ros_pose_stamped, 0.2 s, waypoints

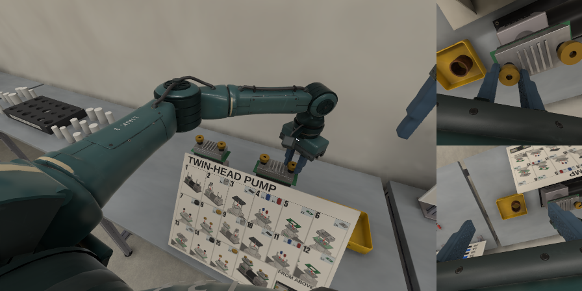R 393 -136 477, 0 0 -100, 0 100 0, 110. L 546 32 214, 0 0 -100, 53 85 0, 29. Base. Head 29 40. Camera 104 41 614, 67 37 -64, 48 -88 0
right_pose: {position: {x: 0.3934, y: -0.1363, z: 0.4771}, orientation: {x: 0.000, y: 1.000, z: -0.001, w: 0.000}}
right_gripper: {position: 0.1100}
left_pose: {position: {x: 0.5464, y: 0.0325, z: 0.2141}, orientation: {x: -0.275, y: -0.962, z: -0.002, w: 0.000}}
left_gripper: {position: 0.0288}
base: {forward: 0.0000, left: 0.0000, turn_left: 0.000}
head: {pan: 0.498, tilt: 0.700}

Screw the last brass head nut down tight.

right_pose: {position: {x: 0.3936, y: -0.1364, z: 0.4769}, orientation: {x: 0.000, y: 1.000, z: -0.001, w: 0.000}}
left_pose: {position: {x: 0.5463, y: 0.0323, z: 0.2132}, orientation: {x: -0.501, y: -0.866, z: -0.001, w: 0.000}}
left_gripper: {position: 0.0000}
base: {forward: 0.0000, left: -0.0001, turn_left: 0.000}
